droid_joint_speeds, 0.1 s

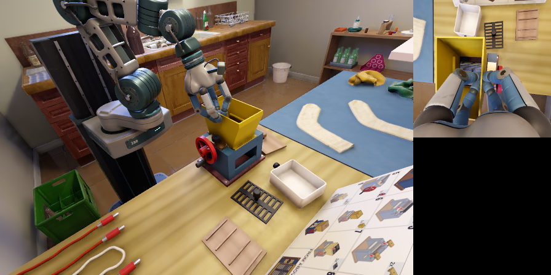R joints -18 -8 -30 141 6 48 162, 475 147 222, 35 9 -93, -72 -61 -33, 3, tips 0 -10 157, 12 0 156, 0 11 157, -11 0 157. Torso joints 578. Base. Camera 816 -230 524, -59 55 -60, 73 68 -10

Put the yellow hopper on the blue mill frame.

[0.00, 0.00, 0.00, 0.00, 0.00, 0.00, 0.00, 1.00, 0.010, -0.100, 0.051, 0.120, 0.010, 0.060, 0.030, 0.140, 0.080, -0.160, 0.010, 0.090, 0.000, 0.000, 0.000, 0.00]
